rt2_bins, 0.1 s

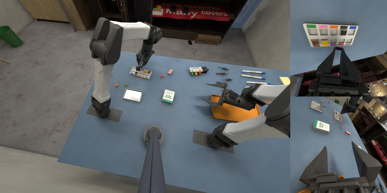R 272 -211 910, 34 87 -35, 78 -6 62, 75. L 409 183 848, 17 20 -96, 19 95 23, 18. Camera -98 17 1426, 45 12 -88, 26 -97 0

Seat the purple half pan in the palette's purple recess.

0 128 128 128 128 128 128 0 126 125 125 129 129 131 198
